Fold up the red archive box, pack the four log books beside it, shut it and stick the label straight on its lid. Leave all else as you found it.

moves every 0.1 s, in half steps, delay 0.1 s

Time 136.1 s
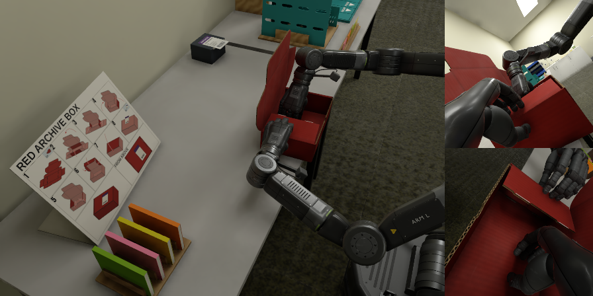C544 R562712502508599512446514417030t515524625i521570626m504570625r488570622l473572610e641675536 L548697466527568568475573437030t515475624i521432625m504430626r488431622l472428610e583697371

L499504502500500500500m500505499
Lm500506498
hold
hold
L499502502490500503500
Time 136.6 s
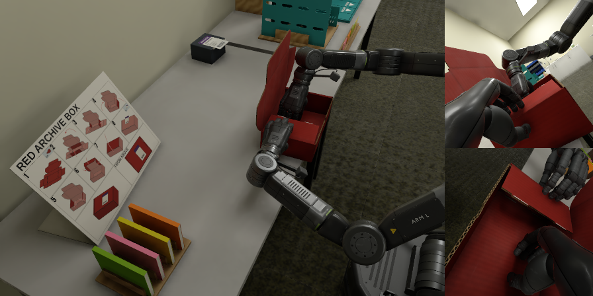C544 R562712502508599512446514417030t515524625i521570625m504570625r488570622l473572610e641675536 L548697466527568568475573437029t515475624i521432625m504431625r488431622l472428610e583696371

Ri500511502 L500500506477500508500t500499500m499506499
L501498509467500512500e476456496
L500498511463500515500e472452499
Ri500511501 L498500510462498514500i500499500
L499502513462498514500
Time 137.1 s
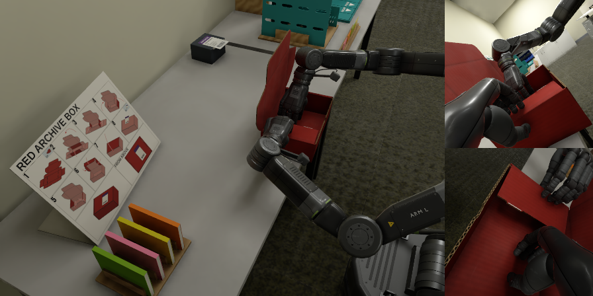C544 R562712502508599512446514417030t515524625i521569626m504570625r488570622l473572610e641675536 L547698467519585549468553421026t515475624i521433625m503434625r488431622l472428610e578688371

L499500513462500514500m500502500
L500500511463500515500m501501500
L496508509469500511500
L492518510479500509500m500500501
L488528508490500504500m500499501
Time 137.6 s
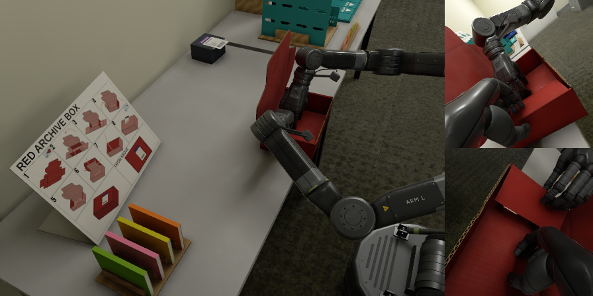C544 R562712502508599512446514417030t515524625i521570625m504570625r488570622l473572610e641675536 L546698469510596526464528411027t515475624i521432625m504434624r488431622l472428610e574680376

L489532506497498503500
L491532505492498508500m500501500
L497528507482498517500
L501524509475498524500
L503524510472498525500
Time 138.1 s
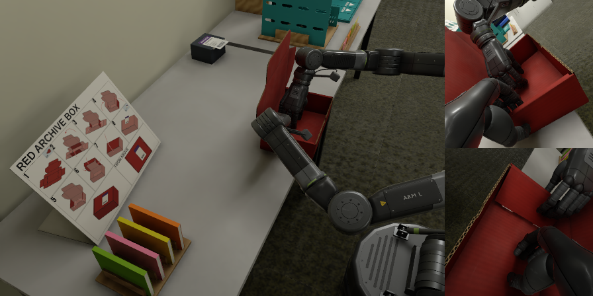C544 R562712502508599512446514417030t515524625i521569625m504570625r488570622l473572610e641675536 L544705470501599517464516408029t515475624i521431625m504431625r488431622l472428610e573679379

L500526506479498524500
L497526503492500520500
L497522501502500516500e503504486
Lm499501500
Ri501510502
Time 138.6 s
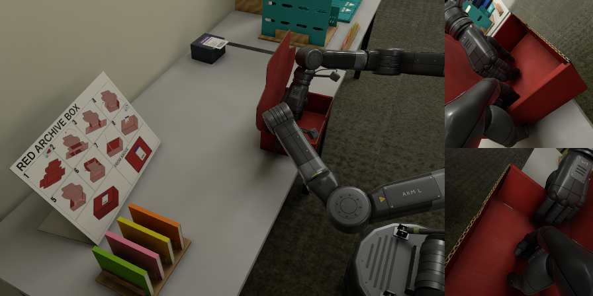C544 R562712502508599512446514417030t515524625i521570625m504570625r488570622l473572610e641675536 L543710471484598507463501407029t515475624i521431625m504432625r488431622l472428610e572677380

Li500501500
hold
Ri500510501 Lt500493499i500504499m501503499r500504500l501504500
L499498497504500502500t502480495i499510498m501506498r500506500l501507500
L500498496507502505500t503469488i499516495m501509496
L500496494511502509500t503467486i499517494m500510496r500506498
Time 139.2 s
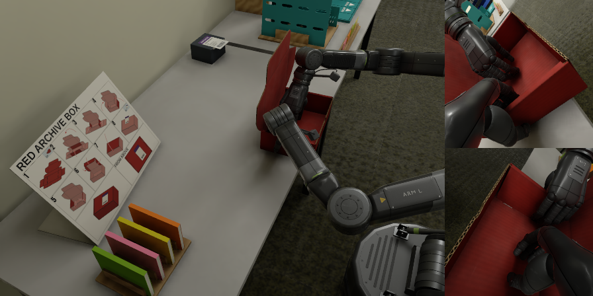C544 R561712502508599512446514417030t515524625i521569625m504570625r488570622l473572610e641674536 L543710471484598508463501407025t515473624i521433625m504433625r488434622l473432610e573677378

L500496494513502512500t503469487i500518494m500511497r500507497l500502500
L500496494514502512500
L502494494513502512500t503472488i499517495m501510497l500502500
L502494494511500511500t503472488i499515495m501509497l500503500
L503494497507500509500r501503499
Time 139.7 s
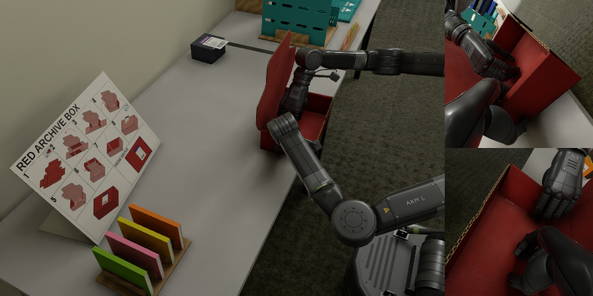C544 R561712502508599512446514417030t515524625i521569625m504569625r488570622l473572610e642674536 L542711469476595517461507408010t516464622i521440624m504439624r487439620l473437610e575680372

L504494500504500510500t503476489i500513495m500507498r500501500l500503500
L504494500503500508500i499514495r500502500l500503500
Ri500512502 L504494500504500506500t502476489m500508497l500503499
Lt503474488i499515494m500509496r500503499l501504499
hold
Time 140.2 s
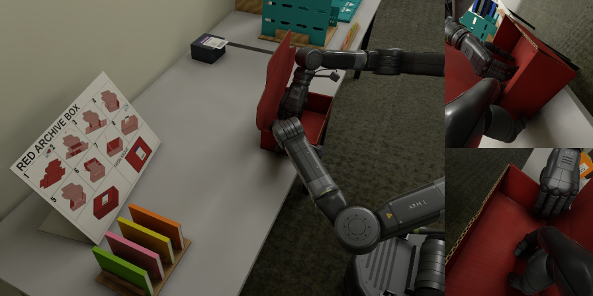C544 R561712502508599512446514417030t515524625i521569625m504569625r488570622l473572610e642674536 L542711468469593521461508408004t516461622i520443624m504442624r487440621l472440610e576681368

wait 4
L501492498
Ri500512502
hold
L502492501t502474488i499514494m501510495r501503499
hold
hold
L502494501500498506500
L501498503499496517500
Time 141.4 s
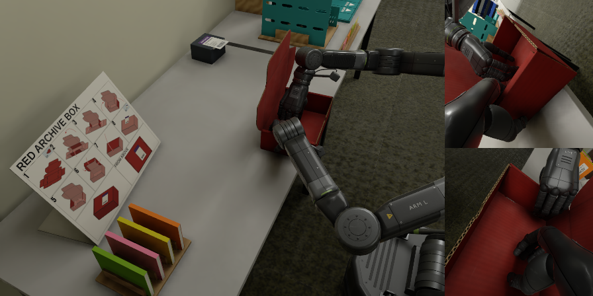C544 R561712502508599512446514417030t515524625i521569626m504570625r488570622l473572610e642674536 L542710468469593521460508409004t516461623i520443624m505442624r488441620l472441610e576681368

L503502503500494526500
Ri500512501 L504506502504494528500
L504508500506496526500
L504512500509498525500t501474488i500513496l502502499
L507514499511500526500
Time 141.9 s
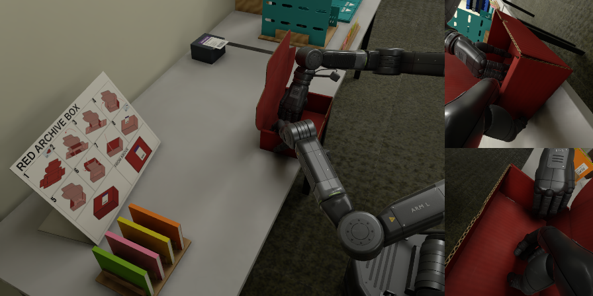C544 R561712502508599512446514417030t515524625i520570625m504570625r488570622l473572610e642674536 L542711469452585521463502407004t515462623i520443623m505442624r488441620l472441610e577682365

L507516499511500526500
L507520499511500526500t502474488l500501500
L508524497510500528500
L509526495509502525500t503470485i500513494m499506497r500501500l499501500
Ri501510502
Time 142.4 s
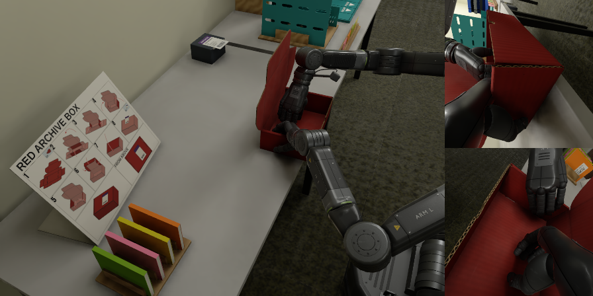C544 R562712502508599512446514417030t515524625i521570625m504570625r488570622l473572610e641674536 L542710469437573527463503407004t516463623i520445624m505444624r488442620l474442609e580686360

hold
Lt503470485l500502500
Lr500502500
L504530495t502478491i500509496m500504498r500501500l500501500
L504534495t500493498i500503499m500501500l500500499
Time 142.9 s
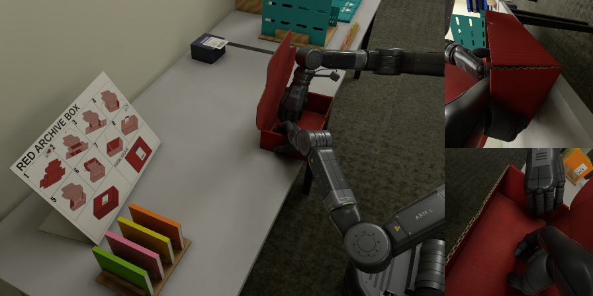C544 R561712502508599511446514417030t515524625i521569626m504570625r488570622l473572610e641674536 L542710469436572527464502407004t517463623i520445624m504444624r488442621l473443609e580686360

Ri501510501 L506538496t500501500i500499500m500499500r500499500l500499500
Li500498500m500498500r500498500l500498500
L505540493t500500499i500497500m500497500r500497500l500497500
Lt500500499i500497500m500497500r500497500l500497500
Lm500499500r500499500
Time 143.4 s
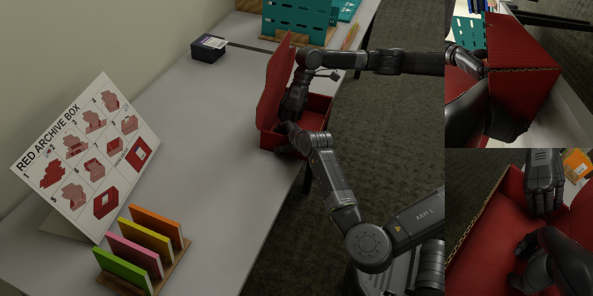C544 R561712502507599512446514417031t515524625i521570625m504570625r488570622l473572610e641674536 L542710469435571528463503407011t517468624i521443624m504442624r488441621l473441609e581687360

hold
Lt500498499r500501500l500499500
Ri501508501 Lt500497499
hold
Rt500502500m500499500
R504502502t500503500i500502501r500498500l499498500 L499538491503502510500t500496499
R504484502t501508498i500498500m500498499 L499534491500502504500
R504452502t501513497i500493499m500497499 L499530493498502499500
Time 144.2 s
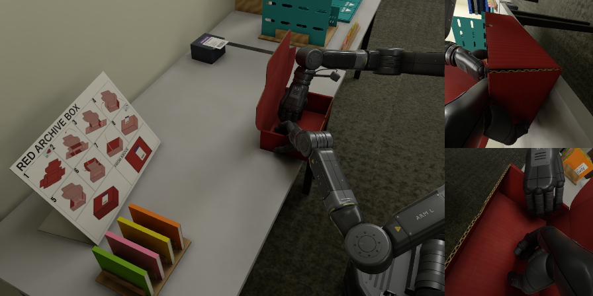C544 R562712502508599512446515417028t515527625i521571626m504569625r488569622l472571610e641674536 L543710469436572528463503407013t516469623i521441624m504441624r488440621l473438609e580687360

R501418503t500498500i500496500m500499500 L497526492498500499500
R505396509e491444511 L496520494497500497500
R509388515499498502500e495440513 L495516496496502494500t501497499
R522410541496494509500e519460532 L494512498497502492500t502497499
R537450574492486518500 L496508498497500492500
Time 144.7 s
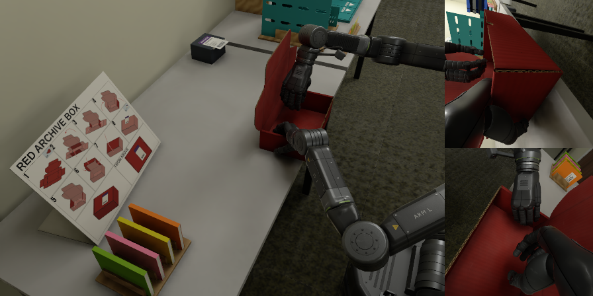C544 R563691505507599513447515417025t515527624i521567626m504567625r488568622l472570610e640665538 L542711469442577525463502407011t516466623i521441624m504441624r488440621l473438609e579685361

R550496599492482525500 L500504500496500490500
R552518604491482527500 L499500502494500489500t499500501i500498501m500498501r499502501l499502500
R540534577492486518500 L499496502494502489500t499497500i500500501m500500501r499503501l499503500
R522548541496492509500 L500494500495500487500t500494499i500502500m500501500r500501500
R506558511 L500492500495500487500t500495499i500502499r500502499
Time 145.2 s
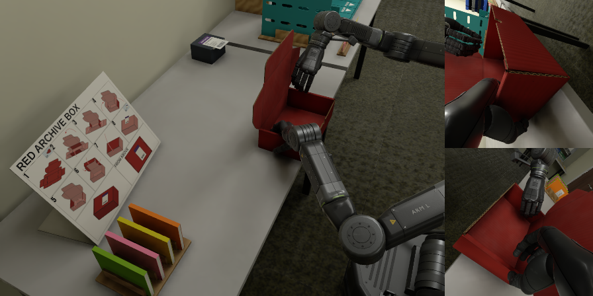C544 R572692525488599506456500410026t515526624i521567626m504567625r488568622l472570610e656669551 L542711469449583522463502407011t516466623i521440625m504440625r487441622l472440609e578683364

R502562501 L498492499495500487500
R501546498500500500500 L498492499496500490500t499499500r500501500
R503524499 Lt499501500i500500501
Li500499501m500500501
Lt500501500
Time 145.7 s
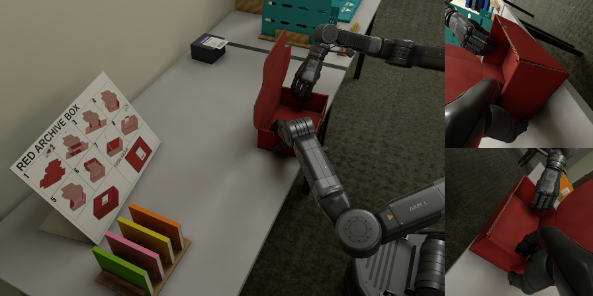C544 R572702526487599506457500410026t515526624i521567626m504567625r488568622l472570610e659675551 L541710469456588519463502407010t515465623i521441625m504441624r487441622l472441609e576681366

Li500498500m500498501r500498500l500498500
Lt500501501r500496500l500494500
Lm500498500
R501500498 L503502499t500503501i500499501
L503504499t500502500i500499500
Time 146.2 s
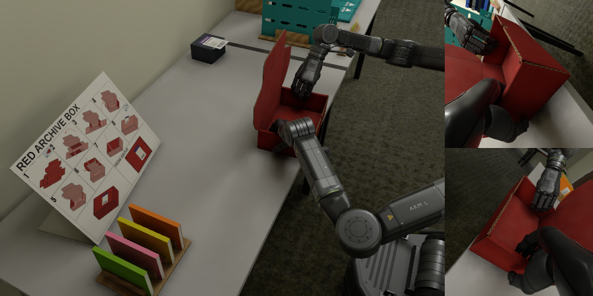C544 R572702526487599506457500410026t515526624i521567626m504567625r488568622l472570610e659675551 L541710469456588519463502407013t515467624i521439625m504439626r487438622l472435609e576681366

R501500498
hold
hold
Rt500502500i500497500m500498500r500498500l501497500 Lt500498500i500502500m500503500r500503500l500502500
Rt500504500i500494500m500496500r500495500l501494500 Lt500495500i500504500m500505500r500505500l500505500
Rt500504500i500494500m500495500r500495500l500494500 Li500504500m500506500r500505500l500505500
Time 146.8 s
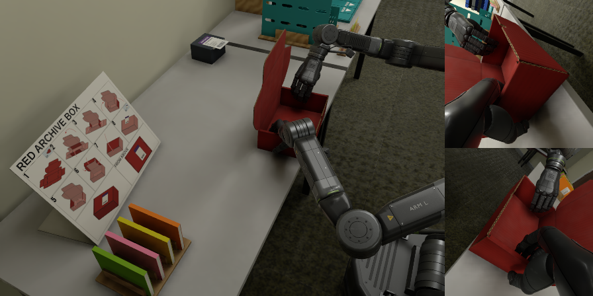C544 R572703525487599506457500410023t515527624i521565626m504566625r488567622l473568610e659675551 L541711469456588519463502407013t515468624i521439625m504440626r487439622l472436609e576682366

Rt500504500i500494500m500495500r500495500l500494500 Lt500496500i500505500m500506500r500505500l500505500
Rt500504500i500494500m500495500r500495500l500494500 Lt500501500i500505500m500500499r500506500l500505500
Rt500504500i500494499m500495500r500495500l500494500 Li500505500r500501500l500505500
Rt500504500i500499499m500495500r500500499 Lt500495499i500501499m501503499r501502499l500506500
Rt500504500m500501500r500501500l500500499 Lt501486496i500505498m501506499r501503499l500504500
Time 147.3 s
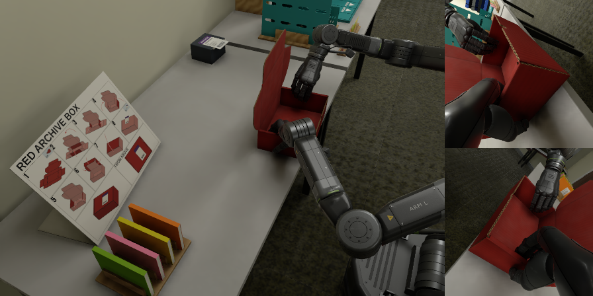C544 R572703525487599506457500410009t515534624i521557626m504559626r487560622l472559610e659675551 L542711469456588520463502407008t515467625i521444626m504443625r487444622l472444610e576682366

Rt500504500 Lt502480493i499509496m501508498r501504498l501502499
Rt500503499i500497499m500497499l500498499 Lt502478491i499511495m500507497l501504499
Rt501510497i499492498m500493498r500498499l501498500 Lm500507497l501503499
Rt502517493i499488496m500491497r500497499 Li500510496
Rt502519493i499488496l501497499
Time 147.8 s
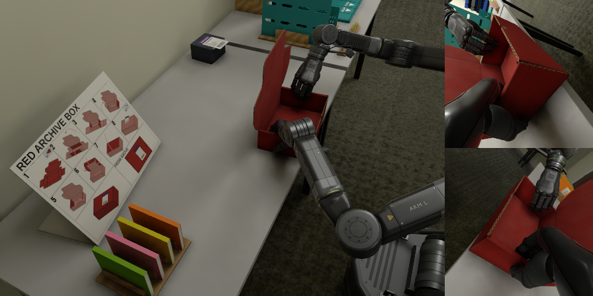C544 R572703525487599506457500410006t515537624i521557625m504558626r487560621l472560610e659675551 L542711469456588519463502407004t515464624i520445625m504445626r488444622l472445610e576682366

Rm501492497
Rt502518493r501498499
hold
Rl500498500
hold
R504494500 L501496498
R507490494500502500500 L502490496
R516486483500506500500 L505488489500502500500
R524488467500510500500l501497499 L509488473502506501500e502488475
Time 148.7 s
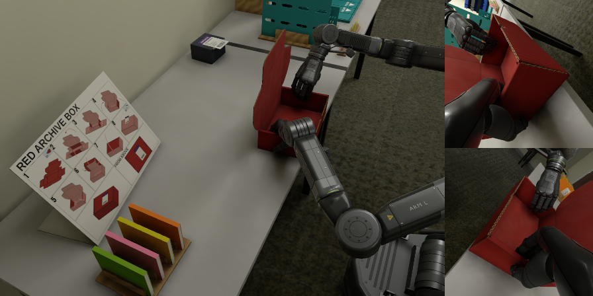C544 R572702525487599506457500410004t515537624i521556625m504558626r488559621l472559609e659675551 L542710469456588519462501407004t515464624i521445625m504445626r488444622l472445610e576682366

R528492464500510500500 L510492470502508501500i499509496m500508496r500502499l502503499
R518496477 L507494479
hold
hold
hold
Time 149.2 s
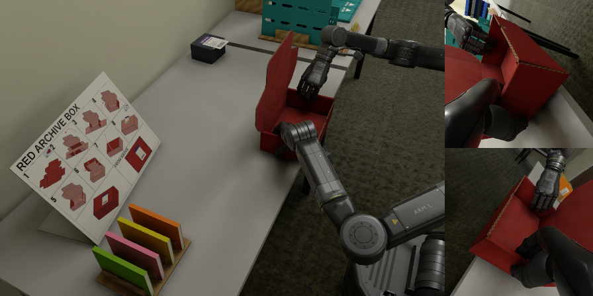C544 R576701519488599507453500412004t515537624i521556625m504558626r488559621l472559609e662677552 L543709465456587522458502409004t515464624i521445625m503445625r487444622l473445610e577680362

hold
B503506500
Rt503519492r499499500 B508518500
B514533500
B519544500
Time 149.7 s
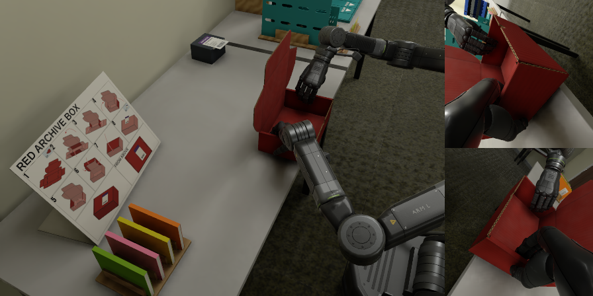C544 R573701517487599506453499412004t515537624i521556625m504558626r487560621l472559609e660677550 L540709462456587521458501409004t515464624i521445625m503445625r487444622l473445610e574680360

B523552500
L498498495 B524555500
B523553499
B521547499
B517537500
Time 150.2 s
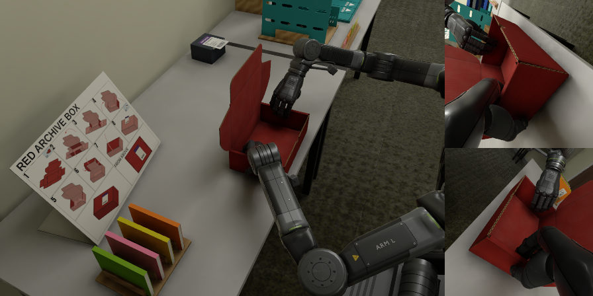C544 R549701497488599507453500412004t515537624i521556625m504558626r487560621l472559609e638677532 L516709442457587522458502409004t515464624i521445625m503445625r487444622l473445610e552680342

R507498505 Lt503479492i499508497m502509495r500502500l501503499 B511525500
hold
L507494503500500500500
hold
hold
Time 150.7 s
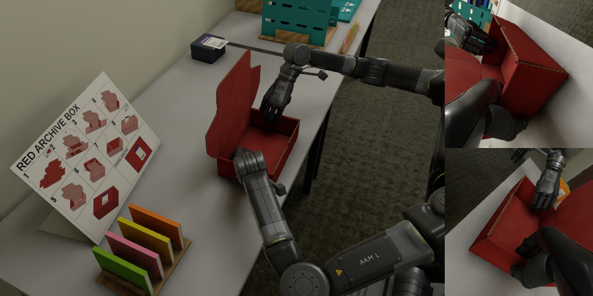C544 R543701492488599506453500412004t515537624i521556625m504558626r487560621l472559609e629677524 L510709437457587522457501410004t516464624i520445625m505445625r487444622l473445610e542680334

hold
hold
hold
Lt502479492i500508497r500503499
hold
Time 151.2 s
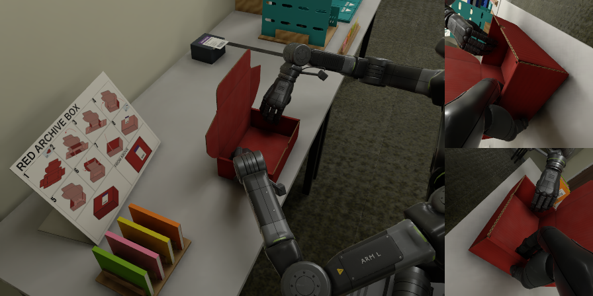C544 R542701491488599506453500412004t515537624i521556625m504558626r487559621l472559609e629677524 L509709437457588522457502410004t516464624i520445625m505445625r487444622l473445610e543680334

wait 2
R502502501 L502502501
R503506503 L503504503
R502508505 L504506502500498500500
R503506503 L502504501
R502502501r501498500l500498500 L503502499
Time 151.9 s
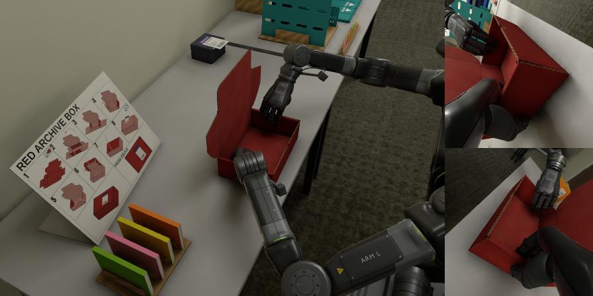C544 R543702492488599506453500412004t515537624i521556625m504557626r487559621l472559609e629677524 L510710437457588522458501409004t516464624i521445625m505445625r487445622l473445610e543680334

L501500498
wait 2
Rt501510497i500495498m500496498l500499500 Lt501489497i500504499m500505498r500502500l500502499
Rt500499500i500499500m500499500r499500500l500500499 Lt500501500i500501500m500501500r500501500l500501500
Ri500501500m500501500r500501500l500501500 Li500499500m500499500r500499500l500499500
R502498501t500499500i500502500m500502500r500502500l500502500 Lt500501500i500498500m500498500r500498500l500498500
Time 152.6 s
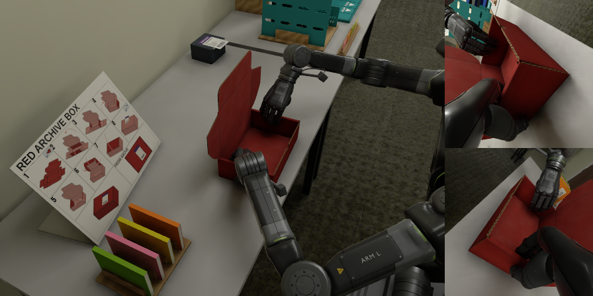C544 R543703492488599506453500412007t515535624i521557625m504558626r487559622l472560609e629677524 L510711437457587521458501409007t516466624i521444625m505444626r487444623l472445610e543680335

Rt500499500i500502500m500502500r500503500l500503500 Lt500501500i500498500m500498500r500497500l500498500
Rt500497500i500502500m500503500r500503500l500503500 Lt500502500i500497500m500497500r500497500l500498500
Rt500492500i500509499m500509499r500508500l500508500 Lt500508500i500492500m500491500r501492499l500490500
Rt500487500i500514500m500513499r500512500l499512500 Lt500512500i500487500m500487499r501487499l499484500
Rt500488500i500513500m500511500l500512500 Lt500511500i500487500m499487500r501490499l500488500
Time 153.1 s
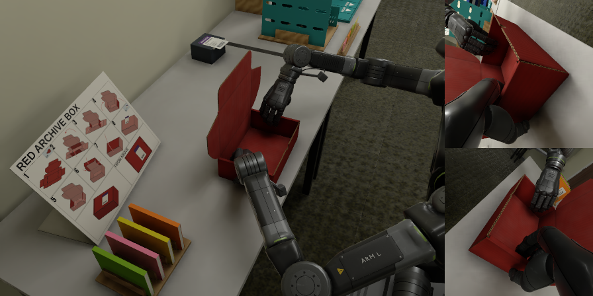C544 R543703492488599506452500412026t515527624i521567625m504568625r487569622l472570610e629677524 L509711437457588521458501409025t515474625i521434625m505434625r487434622l472433610e543680334

Rr500506500 Lr500491500l500491499
Li500496500l500494499
hold
L502496501
hold
R503494499 L504486500499500497500
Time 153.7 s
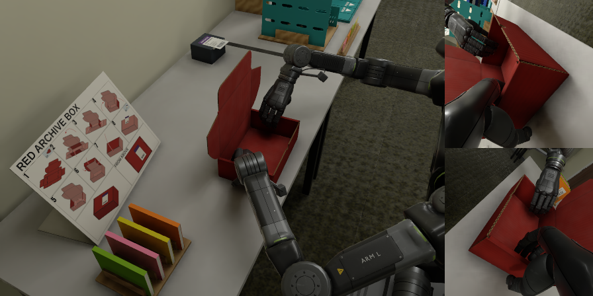C544 R543703492488599506452500412039t515520624i521574625m504574625r487575622l472577610e629677524 L509711437457588521458502409039t515480624i521426625m504426626r488426622l472423609e543680334

R505488498 L506472496497498492500
R508478497 L508454497495498487500
R510466496500498500500 L510442496492498484500
R514458493498498499500 L512436496491500481500
R516454492499498497500 L510434496491500479500
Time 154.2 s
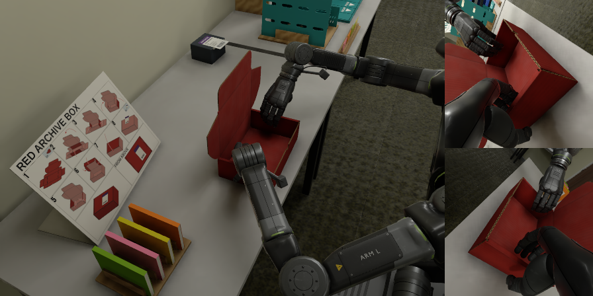C544 R543699492488599506453500412039t515520624i521574625m504574625r487575622l472577610e629676525 L511704437463591518459502409039t515480624i521426625m504426626r488426622l472423609e541677336

R516456492499498497500 L510436496491498479500
R516454493499498497500 L510438496491498481500
R513462499495506496500 L508448490492494484500
R511472511492518494500 L502466484496488488500
R507484520486530492500 L498482478499482491500
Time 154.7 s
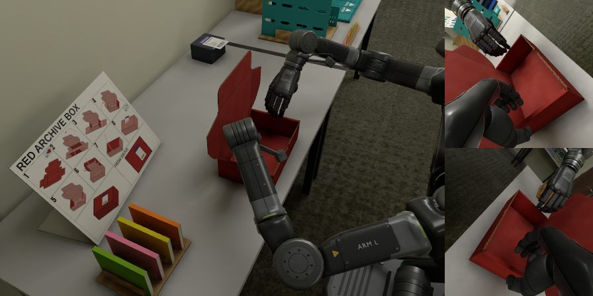C544 R547689490490599505453499412039t515520624i521574625m504574625r487575622l472577610e629672526 L514689435478597510461501408039t515480624i521426625m504426626r488426622l472423609e537669342

R505488524484534491500 L495488476500480494500
R505488524484536491500 L495490476502480494500
R505488524484536491500 L495490476502480494500
R506488522486534492500 L497490475502480494500
R506488522486534492500 L497488475502480494500
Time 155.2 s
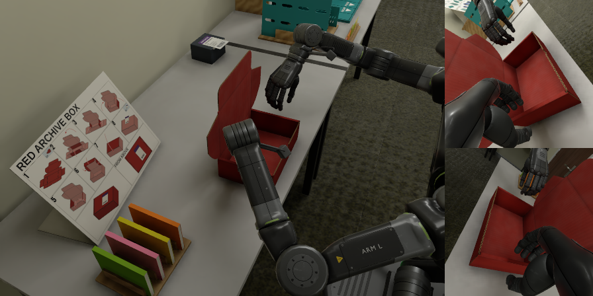C544 R548686495497600494430493429039t515520624i521574625m504574625r487575622l472577610e633672528 L513686430483598508477504403039t515480624i521426625m504426626r488426622l472423609e538668337

R505488524484536491500 L495488474502480494500
R507490525484536491500 L495490476502482494500
R505490524484534491500e523494512 L495490476502482494500e505490476
R508488523486534492500 L497490477503480493500
R506486522486534492500 L497488475503480493500
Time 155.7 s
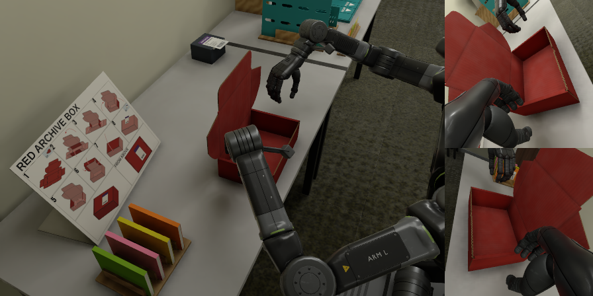C544 R550684501501598481412492453039t515520624i521574625m504574625r487575622l472577610e639672531 L511684424487599507493506400039t515480624i521426625m504426626r488426622l472423609e540667330

R508488523486534492500 L495488474502480494500
R507490525484534491500 L495488474500480494500
R507488525484536491500 L495488476500480494500
R508488523484536491500 L497488477502480494500
R508488523486534492500 L495490476502480494500
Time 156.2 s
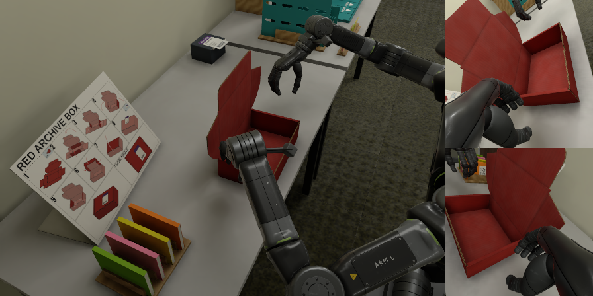C544 R551681506500595468402494482039t515520624i521574625m504574625r487575622l472577610e644671533 L510682418492599507511508401039t515480624i521426625m504426626r488426622l472423609e542666325

R509488530486532492500 L495490474502480494500
R511484541488528493500 L495488474502480494500
R518482561492520494500 L497488475502480494500
R526474584 L497490477500480494500
R525476582 L497492481500484494500
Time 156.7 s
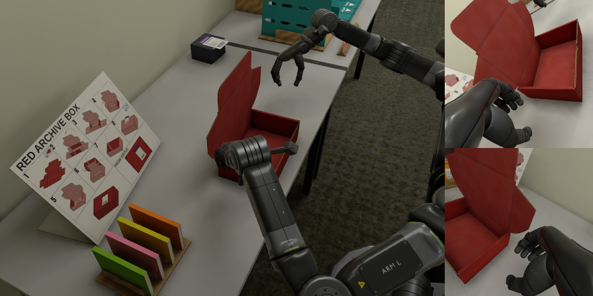C544 R553678515497591458400500507039t515520624i521574625m504574625r487575622l472577610e649669534 L509680412495600508528509404039t515480624i521426625m504426626r488426622l472423609e544664319

R515484547 L498494488
hold
hold
hold
hold
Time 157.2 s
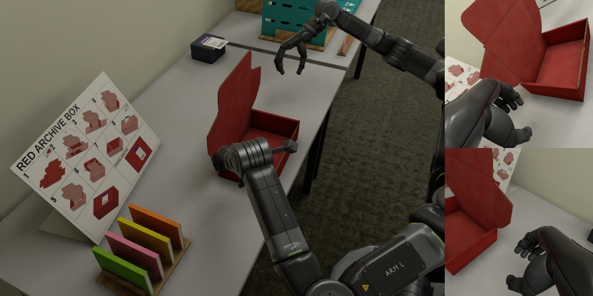C544 R556675526497591458400500508039t515520624i521574625m504574625r487575622l472577610e651667535 L508679410497600508535508407039t515480624i521426625m504426626r488426622l472423609e545664317

hold
L502496501
hold
L503496499
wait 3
L490496494501486503500t500494500i500505500m500506500r500505500l500506500
L479496489503470503500
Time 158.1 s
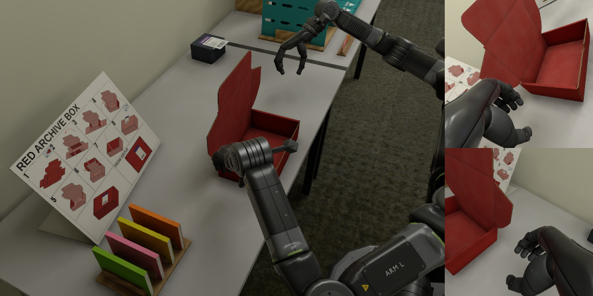C544 R556675526497591458400500508039t515520624i521574625m504574625r487575622l472577610e651667535 L508679410497600508535508407039t515480624i521426625m504426626r488426622l472423609e545664318

L474496485503460503500i500505500r500505500l500506500
L474496485503460503500t500496499m500501499
L472496484502460505500t500490498i500505499m500503499
L471496486502460505500t500499500i500501500m500501500
L473498487502460505500t500495499i500503499m500502500
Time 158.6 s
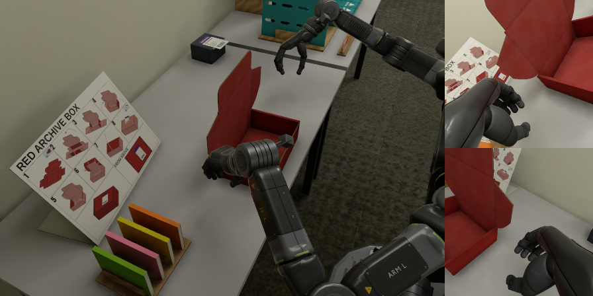C544 R556675526497591458400500508039t515520624i521574625m504574625r487575622l472577610e651667535 L502678407492599508560512421023t515471624i521433625m504433625r488432622l472430609e546663316

L473496487503462503500t500505501i500499500m500499500
L473496487503462503500
L474496485502460505500i500498501e494494508
L473496487502460505500
L473496487502460505500
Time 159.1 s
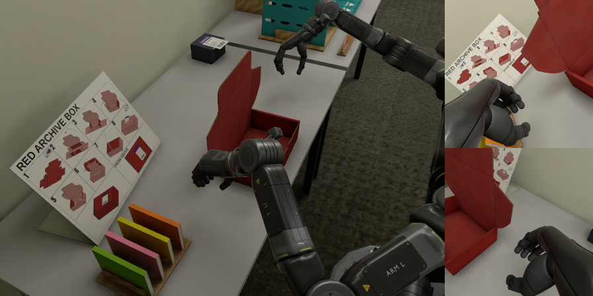C544 R556675526497591458400500508039t515520624i521574625m504574625r487575622l472577610e651667535 L494678403486599507582515445026t515473624i521433625m504433625r488432622l472430609e545663317

L473496487503460503500
L473496487503460503500
L473496487502462505500
L473496487502460505500
L474496485502460505500
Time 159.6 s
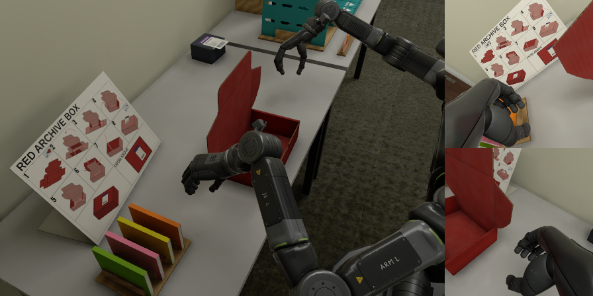C544 R556675526497591458400500508039t515520624i521574625m504574625r487575622l472577610e651667535 L487677400481598504595519476026t515474624i521433626m504433625r488432622l472430609e543663322

L473496487503460503500
L471498486503462503500
L473498487503462503500
L473496487500460504500
L473494487500460504500
